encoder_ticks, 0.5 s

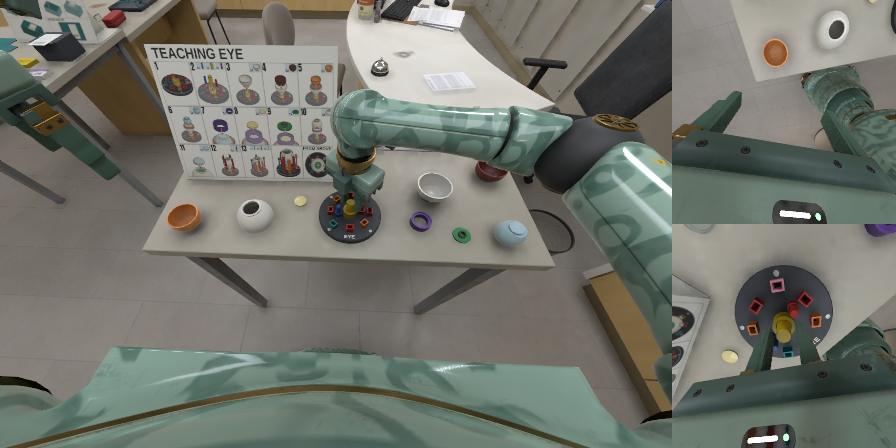R joints 90 15 -90 94 114 -107 153, 473 -21 60, 0 0 -100, -65 -76 0, 30. L joints 136 76 -102 120 158 -133 70, 382 361 269, 0 0 -100, -41 -91 0, 110. Torso joints 278. Base. Camera 159 3 478, 52 2 -86, 4 -100 0
3069,2222,1028,3112,3346,826,3786,30,3597,2915,882,3413,3843,535,2843,110,278,0,0,2048

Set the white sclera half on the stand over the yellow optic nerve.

3089,2229,1032,3121,3371,816,3787,30,3597,2915,882,3413,3844,535,2843,110,278,0,0,2048
